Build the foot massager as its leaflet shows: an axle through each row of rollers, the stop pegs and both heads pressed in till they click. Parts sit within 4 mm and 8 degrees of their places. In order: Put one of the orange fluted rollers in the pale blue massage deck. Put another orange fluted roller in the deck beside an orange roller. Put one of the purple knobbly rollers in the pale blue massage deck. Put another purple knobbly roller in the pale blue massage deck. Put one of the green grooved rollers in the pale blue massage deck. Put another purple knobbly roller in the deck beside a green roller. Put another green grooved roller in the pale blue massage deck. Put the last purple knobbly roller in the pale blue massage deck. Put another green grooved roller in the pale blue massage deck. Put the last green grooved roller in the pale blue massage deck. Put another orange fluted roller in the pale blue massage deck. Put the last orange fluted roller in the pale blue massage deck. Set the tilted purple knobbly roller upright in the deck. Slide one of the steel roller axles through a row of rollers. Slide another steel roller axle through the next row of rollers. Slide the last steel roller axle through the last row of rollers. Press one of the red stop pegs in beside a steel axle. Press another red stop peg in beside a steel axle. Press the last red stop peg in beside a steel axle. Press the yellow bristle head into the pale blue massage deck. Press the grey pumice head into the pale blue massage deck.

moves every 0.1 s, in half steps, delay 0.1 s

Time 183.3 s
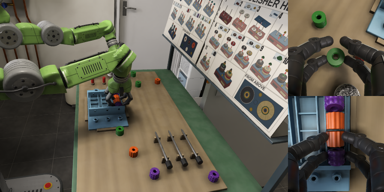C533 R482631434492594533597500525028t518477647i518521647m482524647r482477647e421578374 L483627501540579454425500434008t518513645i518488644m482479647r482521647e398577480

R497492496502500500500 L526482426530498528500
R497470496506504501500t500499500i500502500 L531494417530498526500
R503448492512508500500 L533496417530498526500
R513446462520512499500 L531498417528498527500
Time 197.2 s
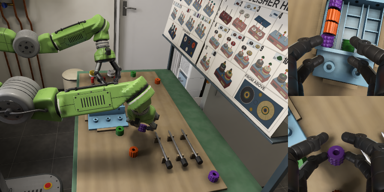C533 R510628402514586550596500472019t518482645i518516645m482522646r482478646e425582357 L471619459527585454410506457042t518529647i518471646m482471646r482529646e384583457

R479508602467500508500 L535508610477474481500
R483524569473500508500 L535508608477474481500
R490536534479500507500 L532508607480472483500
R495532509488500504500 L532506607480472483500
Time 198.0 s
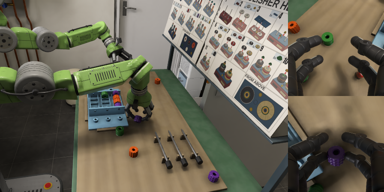C533 R507635420509595531596500473019t518482645i518516645m482521646r482478646e430578371 L487622506565555447435504424044t518530647i518470646m482470646r482530646e393584483

R501502504516500496500 L533508598480474483500
R501504504516500496500 L526512573484478486500
R501504504518500496500 L516516544488484489500
R500504502518500496500 L506512517495490495500
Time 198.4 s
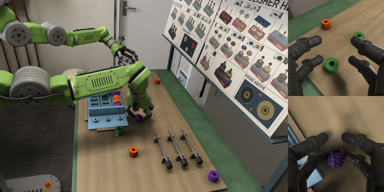C533 R507636422512591541596500473019t518482645i518516645m482521646r482478646e428581369 L493624523577541452447500415044t518530647i518470646m482470646r482530646e397582494

R500504500516500496500
R500502498510500497500 L499498496
R498496498r500507498
R498474498500494500500
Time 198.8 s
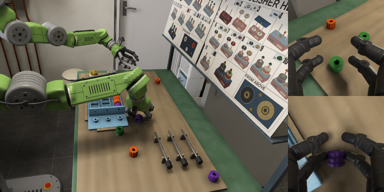C533 R508636423514587547596500473019t518482645i518516645m482521646r482479646e426583367 L494625523578540453449500414044t518530647i518470646m482470646r482530646e397583494

R498448500498488500500
R491420505496482499500
R473412512494478501500
R447430527494476501500
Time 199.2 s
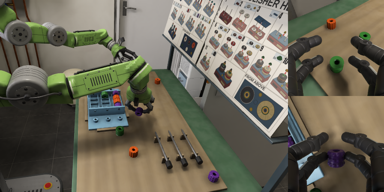C533 R505623424509588546599499483019t518482645i518516645m482521646r482479646e428577368 L494625523578541453449500414044t518530647i518470646m482470646r482530646e397583494

R425456540494474501500
R410476548494474501500
R406482551494476501500
R406488551494478503500 L497498496
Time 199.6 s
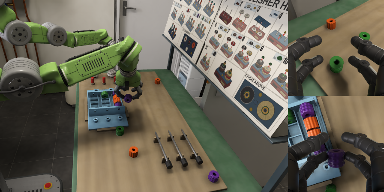C533 R489617433502590543600498500019t518482645i518516645m482521646r482479646e420575371 L494625523578541453449500414044t518530647i518470646m482470646r482530646e397583494

R406490551494478503500
R406492551494476503500
R410500548494474501500
R436522533496478503500
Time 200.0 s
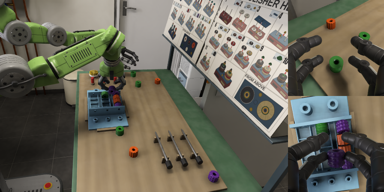C533 R470615444495592539599499516019t518482645i518516645m482521646r482479646e413574374 L494625523578541453449500414044t518530647i518470646m482470646r482530646e397583494

R468542514496482503500
R490534503
R498514498
hold
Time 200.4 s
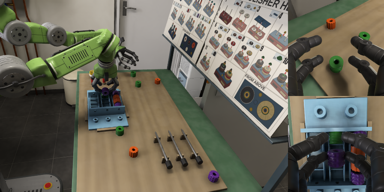C533 R466621446491593536597500524019t518482645i518516645m482521646r482479646e413576375 L494625523578541453449500414044t518530647i518470646m482470646r482530646e397583494

hold
hold
R498498498
L499498496
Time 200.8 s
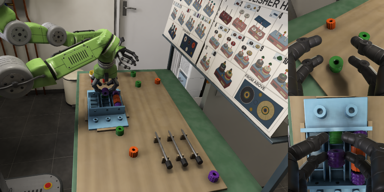C533 R466621446491593537597500524019t518482645i518516645m482521646r482479646e412576375 L493625523578541453449500414044t518530647i518470646m482470646r482530646e397583494

R499500496
L499496494
R499498496
hold
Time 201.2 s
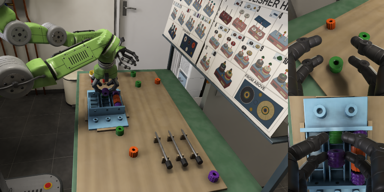C533 R466622446491593536597500524019t518482645i518516645m482521646r482479646e412576375 L494625523578541453449500414044t518530647i518470646m482470646r482530646e396583493

hold
hold
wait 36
R498508498508500501500 L499508496t500499500i500501500m500501500r500499500
R498518498519500504500t500499500i500501500m500494499r500506498 L501520496
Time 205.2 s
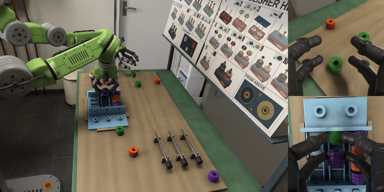C533 R466621446491593537597500524019t518482645i518516645m482521646r482479646e412577375 L494625523578541453449500414044t518530647i518470646m482470646r482530646e397583493

R499528496521500505500i500502500m500495499r500505498 L503530494
R499528494517500504500r500505499 L505532493
R499524494t500499500i500502501m500495499r500504499 L503530494
R497518496 L501528496t500497500i500502500m500502500r500497500
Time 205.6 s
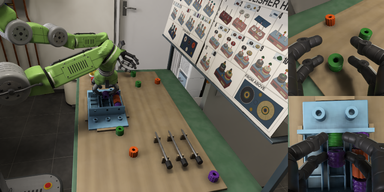C533 R467626446488587547597500524021t518481645i518518645m482522646r482479646e411581372 L495630522578540453448500414043t518529647i518471646m482471646r482529646e398584494

R500508498502500500500t500499500m500496499 L502518498t500491500i500508500m500508500r500492500
R499504496 L501512496t500487500i500512500m500512500r500488500
R499500494 Lt500488500i500512500m500512500r500488500
R499500494498500500500 Lt500494500i500505500m500505500r500495500
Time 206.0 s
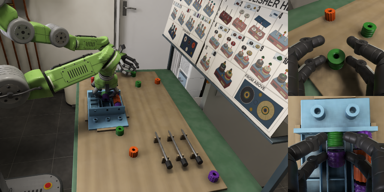C533 R467629446488587549597500524023t518480645i518519646m482522646r482478646e411582371 L495635522578540453448500414025t518519647i518479647m482478647r482522647e399584495

R498502498490500497500r500504499 Lt500497500i500505500m500499500r500501500
R497506504479500495500 Lt500498499i500503499m500506498r500494498
R495506509475500493500 Lt500497498i500504498m500508497r500492497
R497504508479500495500 Lt500497499i500504499m500509498r500491498
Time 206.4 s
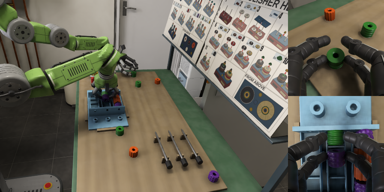C533 R466630446490591540597500524024t518480645i518519646m482522646r482478646e412580374 L495635521578541453449500414013t518514646i518485646m482478647r482521647e399585495

R496500503487500496500 Li500502499
R498498498 Lm500508498
hold
hold
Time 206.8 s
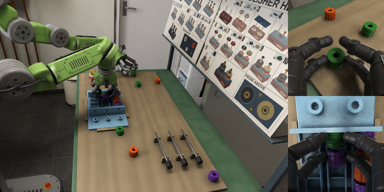C533 R466631447492594533597500524024t518480645i518519646m482522646r482478646e412579376 L495635522578541453449500414008t518512646i518487645m482479647r482521647e399585495

L498498498
hold
hold
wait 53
Ri500501500 L503494494508500513500t500498499i500502500m500509497r500490497
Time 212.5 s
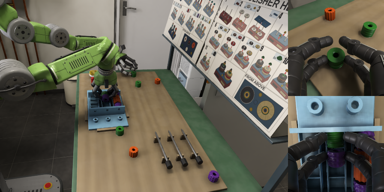C533 R466631447492594533597500524024t518480645i518519646m482522646r482478646e412579376 L495635522578541453449500414008t518512646i518487645m482479647r482521648e399585495

Rt500498500i500503500m500499499r500501499 L509490491516500528500i500503499m500511497r500488496
Rt500495501i500506501m500503500r500497500e502498502 L513486488523500535500t500498499i500503499e517484480
Rt500494501i500507501m500504500r500496500 L513488488523500535500
Rt500496501i500505501m500504501r500496501 L513490488521500536500
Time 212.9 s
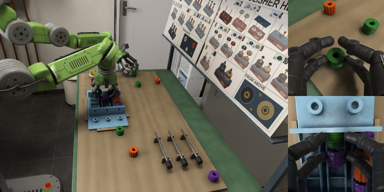C533 R466631447492594533597500524028t518478646i518522646m482523646r482477646e412579376 L497635521571556457449500414004t518510645i518490644m482479647r482521647e401583492

R498492498 L513492490521500536500t500499500
R498468498504506499500r500499500 L515494490523500535500
R503446492510514497500 L515496488523500535500
R524444471515522494500 L513496488521500536500
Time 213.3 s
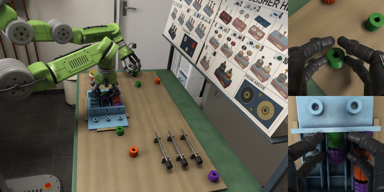C533 R466628447493594534597499523036t518474647i518526647m482526647r482474647e412578376 L499634519554577467449500414003t518509645i518490644m482479647r482521647e407577489

R547458447517526492500 L512498486521500536500
R565478431517528492500 L514502486523500535500
R574494421517526494500 L515504488520500532500
R578502419517526494500 L511502490510500515500
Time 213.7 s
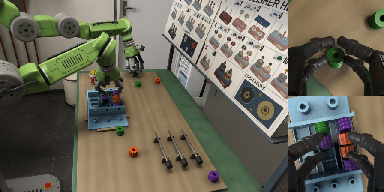C533 R475619438504589545600493505036t518474647i518526647m482526647r482474646e409579369 L502635518533592480449500414003t518509645i518490644m482479647r482520647e417568487

R578504421517526492500 L505502491500500498500
R576504421517526492500 L501502494492500489500
R576504421517528492500 L501502496490500485500
R578504421515528492500 L503504494490500485500
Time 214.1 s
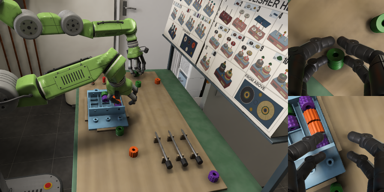C533 R494620420519582554598489484036t518474647i518526647m482526647r482474646e410582361 L504635517530593482449500414003t518509645i518490644m482479647r482520647e420566487

R580504421515528492500 L505506493492500485500
R580504421517526492500 L505508493492500485500
R578504421517526490500 L501508496492500485500
R578504421515528490500 L500502498492500489500
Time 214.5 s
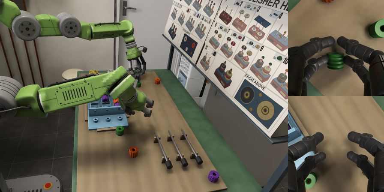C533 R511621405533574559593487464036t518474647i518526647m482526647r482474646e415585356 L505635516539589477449500414003t518509645i518490644m482480647r482520647e417570487

R578504423515528492500 L499498496
R579506425517528492500 L501478496500506498500
R580506423517528492500 L501450494502510500500
R578504421517528492500 L496418484502518500500
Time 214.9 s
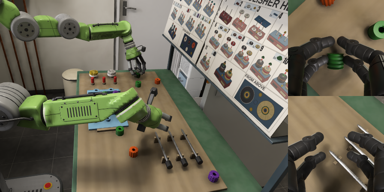C533 R527621389548565559583488446037t518474647i518526647m482526647r482474646e421586352 L506633515541587474447500415003t518509645i518490644m482480647r482520647e416568487

R576500421515528492500 L485408464502522502500
R575502423515528492500 L473432435502524502500
R576502423517528490500 L463464408503524504500
R578504423517528490500 L460486394501524504500
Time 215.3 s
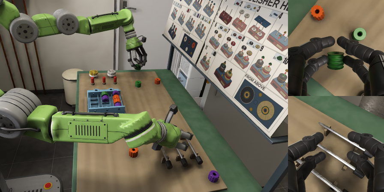C533 R544622373562556556571491430037t518474647i518526647m482526647r482474646e430586346 L502619506537588471435502424002t518509645i518490644m482480647r482520647e413566481

R579504425517528492500 L461490390501522504500
R579504427515528492500 L459494390500522502500
R572504432515526492500 L459494392500522502500
R554508448511522492500 L459492392501522504500
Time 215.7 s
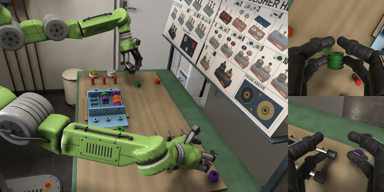C533 R559623359573547550559496419037t518474647i518526647m482526647r482474646e438584342 L495617487531589468426502433002t518509645i518490644m482480647r482520647e407569472

R532512467507516495500 L459492392501522504500
R513510488504510497500 L457494393501522504500
L458494395501522504500
L458494395501522504500
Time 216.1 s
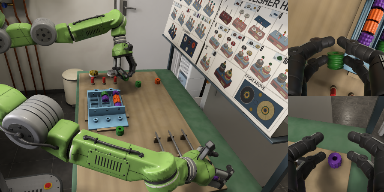C533 R568625350580541544549500413037t518474647i518526647m482526647r482474646e443583339 L487616463524591466416502446002t518509645i518490644m482480647r482520647e398571460

L459494392500522502500
L459492392500524502500
L459494392501522504500
L460498394501522504500
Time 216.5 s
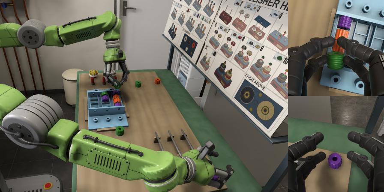C533 R567625351580541544548500413037t518474647i518526647m482526647r482474646e443583339 L479614441518592464409502459002t518509645i518490644m482480647r482520647e392572452

L460506398503522504500
L472526429500522502500
L485542464500518502500
L493536491
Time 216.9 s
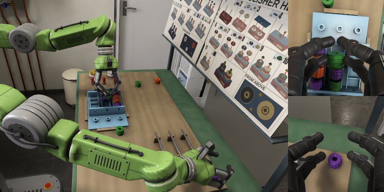C533 R567625351580541544548500412037t518474647i518526647m482526647r482474646e443583339 L472618424511593464404501473002t518509645i518490644m482480647r482520647e390575448

L496514499
hold
hold
hold
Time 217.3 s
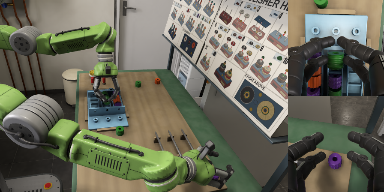C533 R568625351580541544548500413037t518474647i518526647m482526647r482474646e443583340 L472621423509593464403500476002t518509645i518490644m482480647r482520647e390576448

hold
R498498502 L499500504
R497498504
R497496504
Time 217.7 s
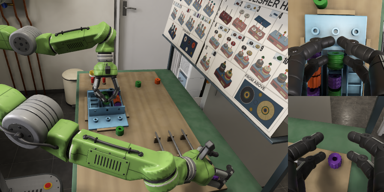C533 R568625351580541544548500412037t518474647i518526647m482526647r482474646e443583340 L472621423509593464403500476002t518509645i518490644m482480647r482520647e390576448

L496498503
hold
hold
hold
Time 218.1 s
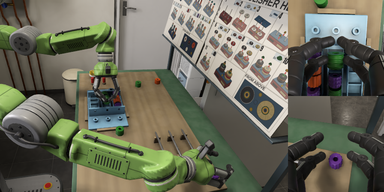C533 R567625351580541544548500413037t518474647i518526647m482526647r482474646e443583340 L472621424509593464403500476002t518509645i518490644m482480647r482520647e390576448

R499508504 L498504500504500501500t500501500m500510497r500490497
R499520506 L498512498506500501500i500499500m500509497r500491497
R499530506e506500501 L498518498t500502500i500498501r500492498e508518497
R503532504 L498518498502500500500
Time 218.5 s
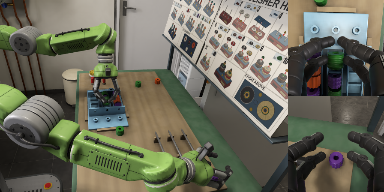C533 R568629352580541544548500413037t518474647i518526647m482526647r482474646e444583340 L472623423508594466403500476004t518510645i518490644m482480647r482520647e390577447

R503530506 L498518498m500508498
R503526504t500503500i500497500m500496500r500502500 L499516496
R499520504t500508500i500492500m500491500r500508500 L498520498r500492498
R498510502500500500500t500512500i500488500m500488499r500512500 L498518500
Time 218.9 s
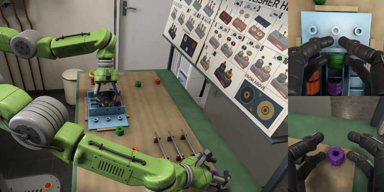C533 R569635352580541544549500413031t518477647i518524647m482523647r482476646e447584340 L472627423508594467403500476006t518511645i518489645m482479647r482520647e390580447

R498502502t500503499i500496499m500495498r500504499 L496516501
Rt500500499i500498499m500495498r500504498 L496512503t500500501
Ri500500499
Li500499500e508512499
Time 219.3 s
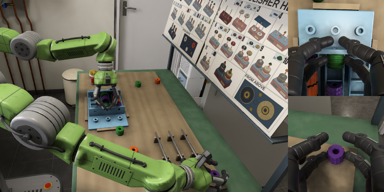C533 R569635353580541544549500413021t518481646i518518646m482521647r482478646e447584339 L472630423508594467403500476006t518511645i518489645m482480647r482520647e390581447

hold
hold
hold
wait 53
R496470501497496504500 Lm500507498
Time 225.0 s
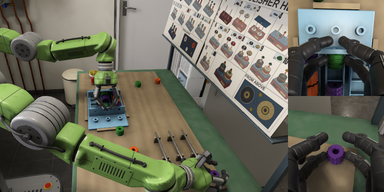C533 R569635353580541544549500413021t518481646i518518646m482521647r482478646e447584339 L472630423508594467403500476007t518511646i518488645m482480647r482520647e390582447

R495442505491492509500t500502499i500497498m500493497r500507498 Lt500503500i500497501m500505498r500495498
R486418516486488514500m500492497 Lt500509501i500492502m500499499r500500499
R466420533480484519500t500502499i500497499 Lt500514501i500487502m500495499r500505499
R444442552479484521500 Lt500513501i500488501m500494500r500506500
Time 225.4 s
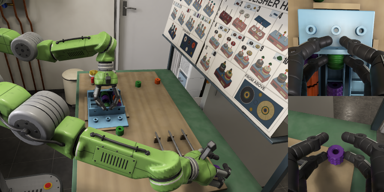C533 R567625354574549546554497416017t518482645i518515644m482520646r482478646e445576341 L472630423508594467403500476017t518516646i518483646m482478647r482521647e390582447

R428470568481484521500e462492533 L498492502m500495500r500506500
R420490577483484520500 L498470502494496497500t500503500r500503500e501502504
R420494579482484519500 L499448508487492494500m500499500e495510509
R418498580483484520500 L508448533480486489500
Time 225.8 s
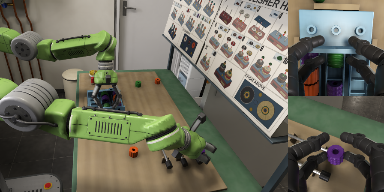C533 R553620367561565545563494422015t518483645i518514644m482520646r482478646e436576348 L472626423510593464403501474037t518526647i518474647m482473647r482527647e389582448

R420494579483484520500 L518458560476484485500t500502500i500497500m500498500r500502500
R420494579483484520500 L530478585474482485500t500504500m500497500r500503500
R420496581482484519500 L535496598474482485500t500503500i500497500
R420498581482484519500 L538506604476482487500
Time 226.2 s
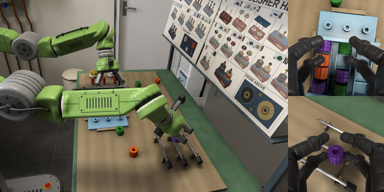C533 R536619383547578541571494430015t518483645i518514644m482520646r482478646e428574355 L477619435523584451407504463042t518529647i518471647m482471647r482529647e389584454

R420496579483484520500e478490533 L538508602476482487500
R418498580483484520500 L538506602476482485500
R421504575483484520500 L538508602476482485500
R434530563481484523500 L538506602478482485500
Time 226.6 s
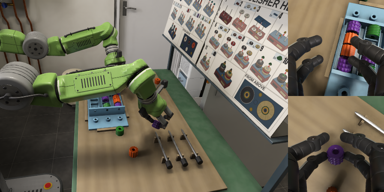C533 R520620398533588535578495438015t518483645i518514644m482520646r482478646e423572362 L486620456537572441413505451044t518530647i518470647m482470647r482530647e393585464

R454558547481482523500 L538508600478482485500
R475572527483484520500 L540508600478482485500
R491566511488488514500 L541508597476482485500
R498542500493494507500 L539508596476482487500
